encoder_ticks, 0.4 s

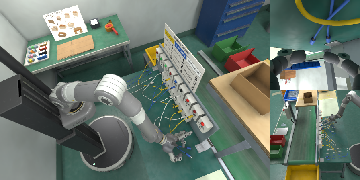R joints 46 57 -3 107 7 -37 -66, 520 -530 801, 50 -56 -66, 81 57 12, 34, tips 0 -30 158, 30 121 160, 0 27 160, -30 125 157. Torso joints 788. Base. Camera 286 -576 1781, 17 53 -83, 87 -48 -13
2577,2698,2011,3261,2123,1625,1296,34,0,-30,158,30,121,160,0,27,160,-30,125,157,788,0,0,2048

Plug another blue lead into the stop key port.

2569,2704,2008,3261,2136,1617,1293,34,0,-30,158,30,125,156,0,27,160,-30,125,157,788,0,0,2048
